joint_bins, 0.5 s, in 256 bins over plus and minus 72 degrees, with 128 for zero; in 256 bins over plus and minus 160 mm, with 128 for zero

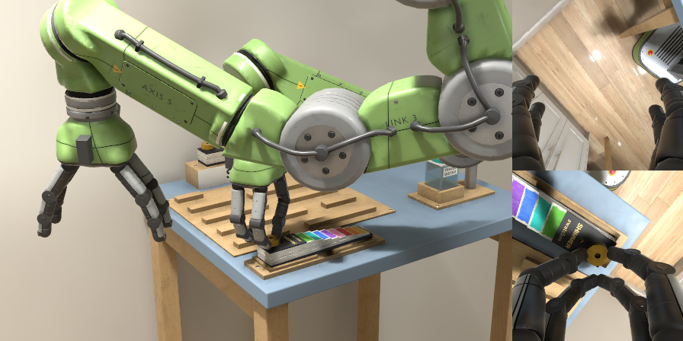R joints -43 3 35 77 116 153 55, 398 99 890, -1 0 -100, -24 97 0, 19, tips 18 -17 146, 18 18 146, -18 4 145, -18 -5 145. L joints 26 -23 85 57 115 159 121, 442 351 987, 6 -6 -100, -83 -56 -2, 126, tips 18 74 147, 18 -74 147, -18 -74 147, -18 74 147. Torso joints 740. Base. Camera -285 881 1368, 62 -71 -34, -76 -65 -3

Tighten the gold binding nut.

128 129 125 131 126 130 142 7 128 128 128 127 128 128 128 128 128 128 128 128 128 128 128 128 128 128 128 255 128 128 128 128 128 128 128 128 128 128 128 128 128 128 128 128
